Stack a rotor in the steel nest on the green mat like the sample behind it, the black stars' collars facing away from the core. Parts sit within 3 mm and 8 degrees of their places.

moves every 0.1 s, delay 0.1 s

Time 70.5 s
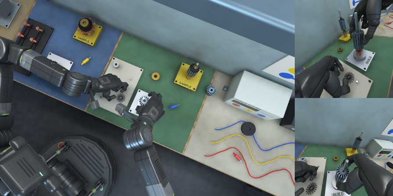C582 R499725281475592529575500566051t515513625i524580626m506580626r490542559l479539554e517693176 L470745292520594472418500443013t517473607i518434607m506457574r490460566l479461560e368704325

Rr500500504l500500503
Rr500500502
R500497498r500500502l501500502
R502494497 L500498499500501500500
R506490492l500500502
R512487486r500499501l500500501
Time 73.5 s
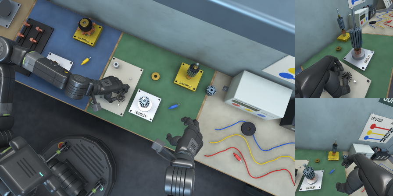C582 R526697255475592529575500566054t515512624i524582626m506581626r490540566l479539559e516691155 L472749290519594472418500443013t517473607i518434607m506457574r490460566l479461560e371706325

L499509499
L499506499
L499503500
hold
L499500500t500497500i500502500
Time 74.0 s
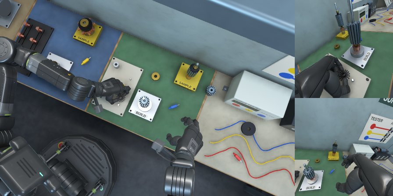C582 R526697255475592529575500566054t515512624i524582626m506581626r490540566l479539559e516691155 L472754290520594472418500443013t517473606i518434607m506457574r490460566l479461560e371708326

Lt500495500i500504500
Li500504500
R498499500 Li500505500
Lt500498500i500500501
Li500499500
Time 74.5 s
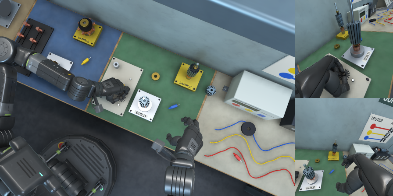C582 R526697255475592529575500566054t515512624i524582626m506581626r490540566l479539559e516691155 L472754290519594472418500443006t518468606i518438608m506457574r490460566l479461560e371708326

Lt500498500
Lt500497500
hold
Lt500497500
hold
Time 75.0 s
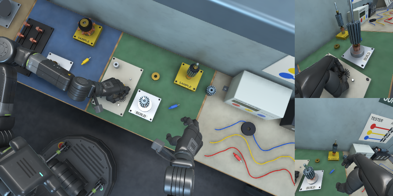C582 R526697255475592529575500566054t515512624i524582626m506581626r490540566l479539559e516691155 L472754290519594472418500443003t518464606i518437608m506457574r490460566l479461560e371708326

Lt500503500
Lt500501499i500503499m500500498r500500499l500500499
Lt500500499i500504499m500500497r500500497l500500497
Lt500498499m500500497l501500497
L499495499m500500497r500500497
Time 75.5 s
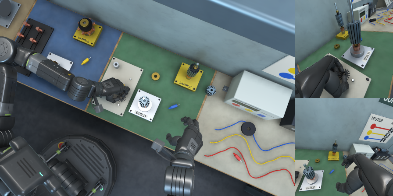C582 R526697255475592529575500566054t515512624i524582626m506581626r490540566l479539559e516691155 L472754290519594472418500443002t518465605i518439607m506457572r490460564l479461558e371708326

L499491499i500501500m500500497r500500497l501500498
L500482499t500499500m500500497l500500498
L501475500r499499498l500499498e503486497
L506466500500501500500e506482496
L512460499500502500500e510480495
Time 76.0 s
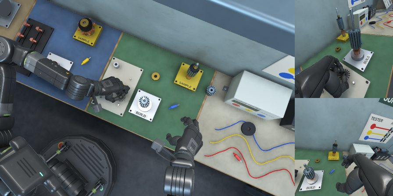C582 R525697255475592529575500566054t515512624i524582626m506581626r490540566l479539559e516691155 L472748290519594472418500443002t518465606i518439607m506456568r490460561l479461555e371705325

L519456499500503500500
L524454498500503500500
L526453498500503500500
L526453498500503500500
L524455499500503499500e526481486
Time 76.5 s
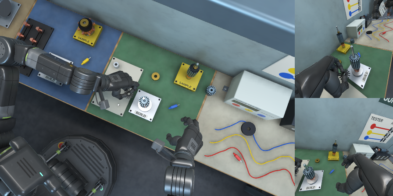C582 R526697255475592529575500566054t515512624i524582626m506581626r490540566l479539559e516691155 L483727289518594471415500447002t518465606i518439607m506456568r490459560l479460555e381695321

L521460499500503499500e523482486
L517466499
L514473499500502500500
L509482499
L505489500
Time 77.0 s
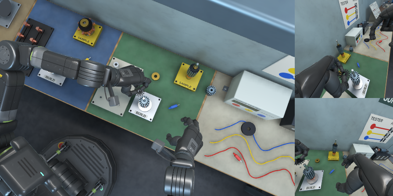C582 R526697255475592529575500566054t515512624i524582626m506581626r490540566l479539559e516691155 L494707288516594470413499451002t518465606i518439607m506456568r490459560l479460555e391687314

L501494500500500499500
hold
hold
hold
L500500497500499500500
L501500494500498500500
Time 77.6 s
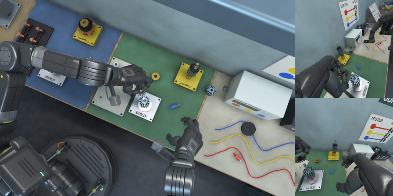C582 R526697255475592529575500566054t515512624i524582626m506581626r490540566l479539559e516691155 L495705288516594470413500451002t518465606i518439607m506456568r490459560l479460555e393686313

L502500489500497500500
L503500486500496500500
L503500487500496500500
L502500490500497500500
L500501495
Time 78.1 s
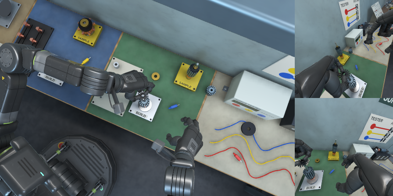C582 R526697255475592529575500566054t515512624i524582626m506581626r490540566l479539559e516691155 L497706283518594471415500447002t518465606i518439607m506456568r490459560l479460555e396684311

L499502499
L499504500
L499504500
L498504500
L498503500
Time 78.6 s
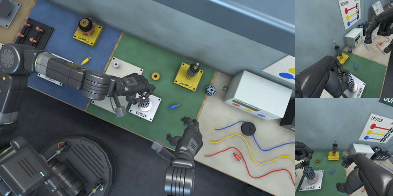C582 R526697255475592529575500566054t515512624i524582626m506581626r490540566l479539559e516691155 L497708282518594471416500446002t518465606i518439607m506456568r490459560l479460555e396685311

L498502500
hold
hold
hold
L499503500
L499508500e499501501
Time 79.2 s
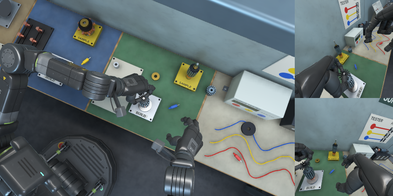C582 R526697255475592529575500566054t515512624i524582626m506581626r490540566l479539559e516691155 L497709282518594471416500446002t518465606i518439607m506456568r490459560l479460555e396685311

L500515500500499500500
L500520499
L500521499
L500517500
L499511500
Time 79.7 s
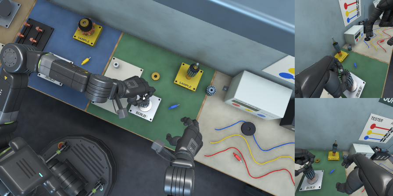C582 R526697255475592529575500566054t515512624i524582626m506581626r490540566l479539559e516691155 L498717282518594472417499445002t518465606i518439607m506456568r490459560l479460555e396688313

L499507500
hold
hold
hold
hold
Li500501500
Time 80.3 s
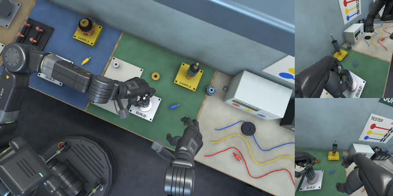C582 R526697255475592529575500566054t515512624i524582626m506581626r490540566l479539559e516691155 L498721282518594472417500445002t518465606i518439607m506456568r490459560l479460555e396690314

Lt500501500i500499500
Lt500502500i500498500
Lt500503500i500498500
Lt500503501i499497500
Lt500505501i500497500m500500501r500500501l500500501
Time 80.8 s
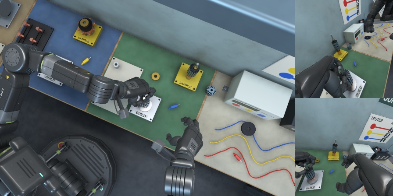C582 R526697255475592529575500566054t515512624i524582626m506581626r490540566l479539559e516691155 L498721282518594472417500445006t518467606i518437608m506456568r490459560l479460555e396690314

Li500497500m500500503r500500502l500500502
Lt500503500m500500505r500501503l500501503
Lt500502500r500501503
L498499500m500500503r500500502l501501502
L497496502r500500502l500500502
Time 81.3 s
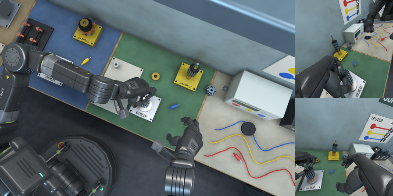C582 R526697255475592529575500566054t515512624i524582626m506581626r490540566l479539559e516691155 L498721282518594472417500445012t518472606i518434608m506457573r490460564l478461558e396690313

L495493505r500500502l500500502
L491489511
L487489517500499499500t500501500i500499500
L484495519500497499500
L483503517500495500500
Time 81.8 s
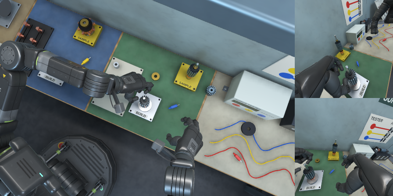C582 R526697255475592529575500566054t515512624i524582626m506581626r490540566l479539559e516691155 L494717287519594472417500444013t518473606i518433608m506457574r490460566l478461560e393689315

L483513514500492500500e484502507
L482520512500489500500
L479526513500486500500
L477529515500484500500
L475533516500482500500
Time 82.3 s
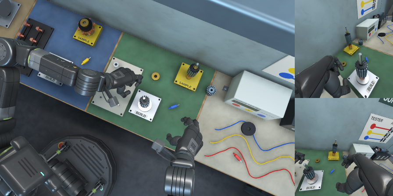C582 R526697255475592529575500566054t515512624i524582626m506581626r490540566l479539559e516691155 L486727294524594476429500430014t518473606i518433608m506457574r490460566l478461560e384691319

R499499500 L475532516500482500500
L477530514500484500500e488508505
L481526512500487500500
L485520509500489500500
L488516507500491500500
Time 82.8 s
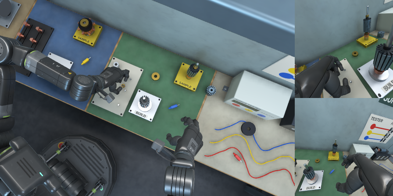C582 R526697255475592529575500566054t515512624i524582626m506581626r490540566l479539559e516691155 L475742302530594483450500413014t518473606i518433608m506457574r490460566l478461560e376696322

L491510506500494500500
L494505503500497500500
L497502501
hold
hold
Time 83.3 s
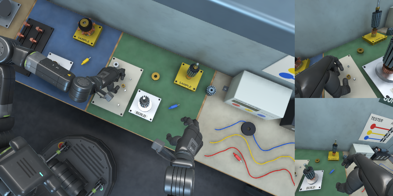C582 R526697255475592529575500566054t515512624i524582626m506581626r490540566l479539559e516691155 L472746304532594485457500410014t518473606i518433608m506457574r490460566l478461560e374698323

hold
L501501499
L502503498
L504509498500500501500
L505513498
L503514498
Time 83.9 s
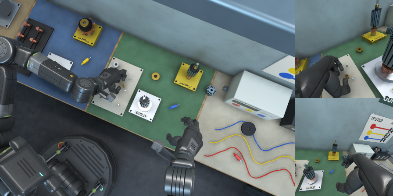C582 R526697255475592529575500566054t515512624i524582626m506581626r490540566l479539559e516691155 L473748304531594485457500410014t518473606i518433608m506457574r490460566l478461560e376699323

L501513498
L499509499
L499506500
L499503500
L499501500e502498499
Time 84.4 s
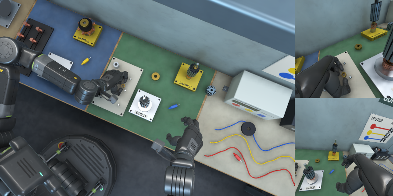C582 R526697255475592529575500566054t515512624i524582626m506581626r490540566l479539559e516691155 L475754303531594485457500410014t518473606i518433608m506457574r490460566l478461560e378702324

Lt499500500i499500500
Lt500498500i500503500
Lt500495500i500505500
hold
Li501505501
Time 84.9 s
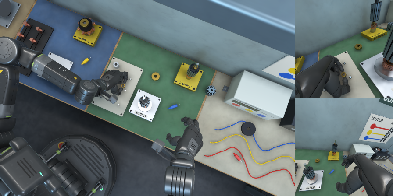C582 R526697255475592529575500566054t515512624i524582626m506581626r490540566l479539559e516691155 L475754303531594485457500410011t518472606i518435607m506457574r490460566l478461560e378701323

Li500504501
Lt499499500i500505500
Lt499498500i500505500
Lt500501500i500501499
Lt501498499i501502498m500500498r500499498l501500498
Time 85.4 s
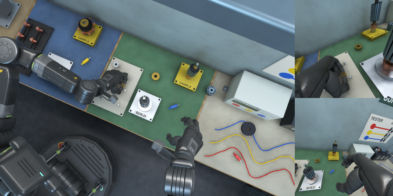C582 R526697255475592529575500566054t515512624i524582626m506581626r490540566l479539559e516691155 L475754303531594486457500410005t517468606i518441608m506457574r490460566l478461560e378701323

Lm500500497r500500497
Lt500497499i500504499m500500497r500500497l501500497
L499496500i500504499m500500497r500500497
L499491500m500500497r500500497l501500497
L499482499m500500497r500500497
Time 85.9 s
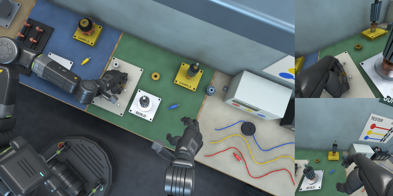C582 R526697255475592529575500566054t515512624i524582626m506581626r490540566l479539559e516691155 L475754303531594485457500410003t518467606i518441608m507457570r490460562l479461556e378701323

L500473498t499500500i500502499m500500497r500499498l500499498
L506465494500501500500m500499499
L511459489500503500500e511478491
L517455484500505500500t500499499m500500501
L520453480500505500500
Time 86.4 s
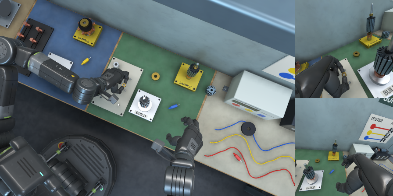C582 R526697255475592529575500566054t515512624i524582626m506581626r490540566l479539559e516691155 L477741301530594485456500410004t518468606i518441608m507456567r490459560l479460554e380695321

L522453478500506500500
L522454479500506500500
L521456480500506499500e520480483
L518460482500505499500
L514466485500504499500
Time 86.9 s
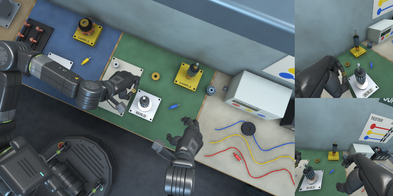C582 R526697255475592529575500566054t515512624i524582626m506581626r490540566l479539559e516691155 L489716290528594482446500416004t518467606i518441608m507456568r490459560l479460554e390684314

L511474489500503500500
L507483493500502500500
L504488496
L501493498
hold
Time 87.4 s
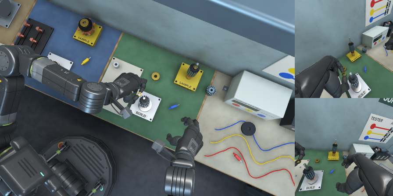C582 R526697255475592529575500566054t515512624i524582626m506581626r490540566l479539559e516691155 L494706285527594481443500418004t518467606i518441608m507456568r490459560l479460554e396679308

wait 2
L500500499
L502500497
L506500495
L508500494
L507501494
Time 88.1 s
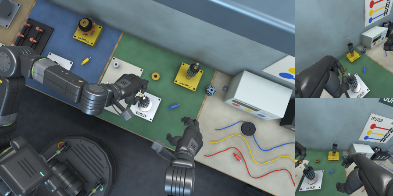C582 R526697255475592529575500566054t515512624i524582626m506581626r490540566l479539559e516691155 L496706284528594481443500418004t518467606i518441608m507456568r490459560l479460554e398679307

L504501496
L501501498
L499502499
L499504500
L499506500
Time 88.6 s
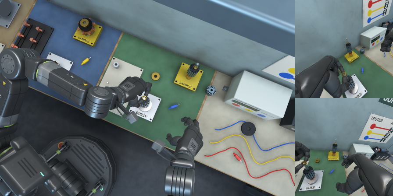C582 R526697255475592529575500566054t515512624i524582626m506581626r490540566l479539559e516691155 L498707282528594481443500418004t518467606i518441608m507456568r490459560l479460554e400679306

L499507500
L498509500
L498513500e499504503
L499517500
L499515499
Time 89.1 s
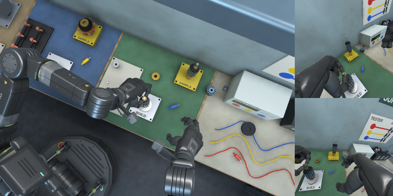C582 R526697255475592529575500566054t515512624i524582626m506581626r490540566l479539559e516691155 L498712282528594481443500418004t518467606i518441608m507456568r490459560l479460554e400681307

L499513500
L499509500
L499506500
L498502500
L498500500
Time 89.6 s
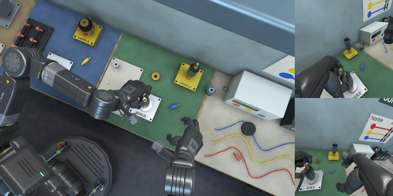C582 R526697255475592529575500566054t515512624i524582626m506581626r490540566l479539559e516691155 L498719282528594481443500418004t518467606i518441608m507456568r490459560l479460554e400684308

hold
hold
Li500501500
Lt500500501i500501500
Lt500501500i500499500
Lt500502500i500498499
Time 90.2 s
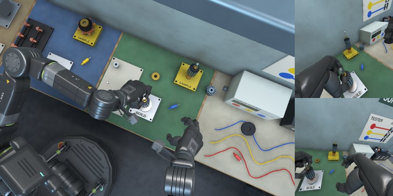C582 R526697255475592529575500566054t515512624i524582626m506581626r490540566l479539559e516691155 L498719282528594481443500418004t518467606i518440608m507456568r490459560l479460554e400684308

Lt500503500i500497500
Lt500503500i500497500
Lt499504500i499494500m500500503r500500502l500500502
Lm500500504
Lm500500505
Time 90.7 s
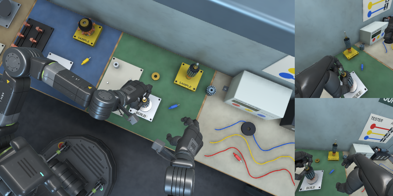C582 R526697255475592529575500566054t515512624i524582626m506581626r490540566l479539559e516691155 L498719282528594481443500418012t517472606i518434608m507456569r490459561l479460555e400684308

Lt500501500r500500502l500500502
L498497501m500500502
L496495502r500500502l500500502
L491491505t499506500i499495500m500500501r500500502
L484488509t498511501i498489500r500500502l500500501
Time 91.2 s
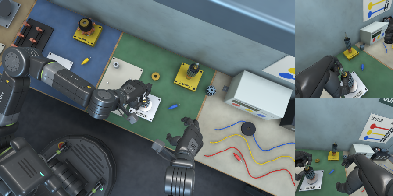C582 R526697255475592529575500566054t515512624i524582626m506581626r490540566l479539559e516691155 L498718283528594481443500418015t517474606i517432608m507456574r490459564l478460558e400683308

L476484512t497514508i498485508r500500502
L467480512t499510508e472493510
L461476509i500494506l501501501e466491510
L456471506t500503503e464490508
L456472504i500500501e465493507
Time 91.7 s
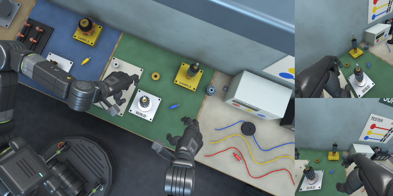C582 R526697255475592529575500566054t515512624i524582626m506581626r490540566l479539559e516691155 L483709288528594481443500418038t515489614i515416616m507456574r490459566l479461559e388680313

L458472504e467494505
L463475503e470494503
L469480502e477496502
L478485501
L485490501
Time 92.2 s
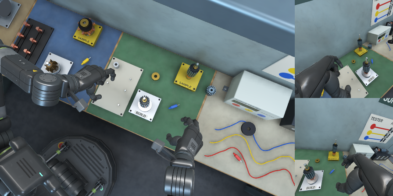C582 R526697255475592529575500566054t515512624i524582626m506581626r490540566l479539559e516691155 L465697290528594481443500418039t515490616i515416617m507456574r490459566l479461559e371677315

L492494501
hold
hold
hold
hold
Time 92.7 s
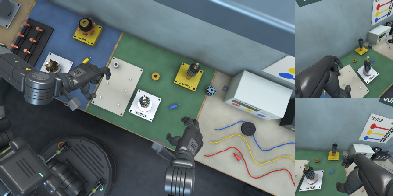C582 R526697255475592529575500566054t515512624i524582626m506581626r490540566l479539559e516691155 L462695290528594481443500418039t515490616i515416617m507456574r490459566l479461559e369677315

hold
hold
hold
hold
hold
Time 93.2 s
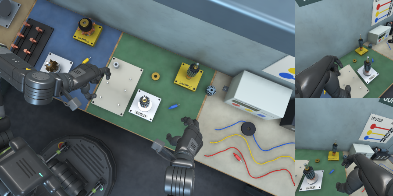C582 R526697255475592529575500566054t515512624i524582626m506581626r490540566l479539559e516691155 L462695290528594481443500418039t515490616i515416617m507456574r490459566l479461559e369677315

done
